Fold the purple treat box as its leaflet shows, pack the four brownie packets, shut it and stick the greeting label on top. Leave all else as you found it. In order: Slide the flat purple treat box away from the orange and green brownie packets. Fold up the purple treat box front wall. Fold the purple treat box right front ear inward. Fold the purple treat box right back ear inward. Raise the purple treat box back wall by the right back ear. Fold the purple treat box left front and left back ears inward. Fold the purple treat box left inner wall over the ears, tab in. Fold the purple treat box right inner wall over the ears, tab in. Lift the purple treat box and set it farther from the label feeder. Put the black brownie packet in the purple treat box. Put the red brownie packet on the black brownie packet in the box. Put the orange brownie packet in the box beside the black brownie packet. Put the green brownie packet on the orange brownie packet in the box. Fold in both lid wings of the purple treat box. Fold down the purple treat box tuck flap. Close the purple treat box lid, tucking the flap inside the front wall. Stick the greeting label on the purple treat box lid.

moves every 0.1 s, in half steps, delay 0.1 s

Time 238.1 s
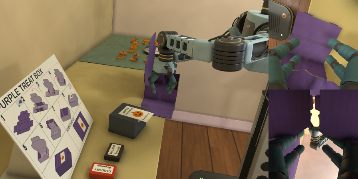C524 R552621586479501402598499479031t518476631i519523631m481526631r481474631e637600647 L539617510500600500401500486049t519534631i519468631m481468631r481533631e577556444

Li500496500
Lt500501500m500498500r500502500
Lt500505501i500494501m500494501r500506501
Lt500515502i500485502m500485502r500515502
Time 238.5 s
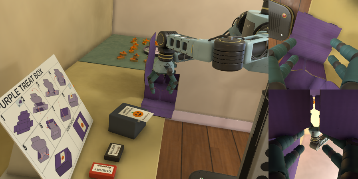C524 R552621586479501402598499479031t518476631i519524631m481526631r481474631e637600647 L539617510500600500401500485060t519538631i519462631m481462631r481538631e577556444

Lt500519502i500477501m500477501r500523501
Lt500519500i500477499m500477499r500523499
Lt500515498
hold
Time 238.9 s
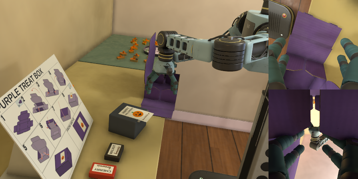C524 R552621586479501402598499479031t518476631i519524631m481526631r481474631e637600647 L539617510500600500401500485104t519560633i519439632m481439632r481561632e577556444

hold
hold
L511518473507470495500t500493500i500507500m500507500r500493500
L522536446511440489500t500488500i500512500m500512500r500488500
L532552424518416484500t500488500i500511500m500512500r500488500
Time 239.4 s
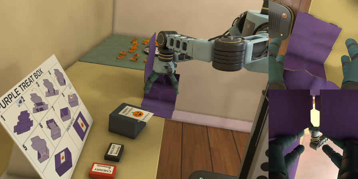C524 R552621586479501402598499479031t518476631i519524631m481526631r481474631e637600647 L539618509500600500401500483112t519564631i519436631m481436631r481564631e578556444

L537556414520408480500t500489500i500511500m500511500r500489500
L535558413520406480500t500489499i500511500m500511500r500489500
L537558414520404480500t500489494i500511497m500511496r500489496
L538558413519404479500t500488488i500511492m500511491r500489491
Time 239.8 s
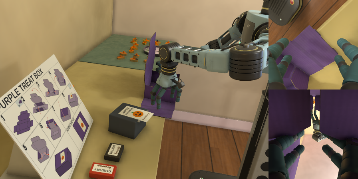C524 R552621586479501402598499479031t518477631i519523631m481526631r481474631e637600647 L544626497507599513421513440083t519549631i519450632m481450632r481550632e589558433

L540560414519404479500t500484483i500514485m500515484r500486484
L537572417518410481500t500486486i500515484m500515484r500485484
L533586426515418484500t500494494i500512486m500512487r500488487
L522602449511442489500t500497496i500505494m500504494r500495494
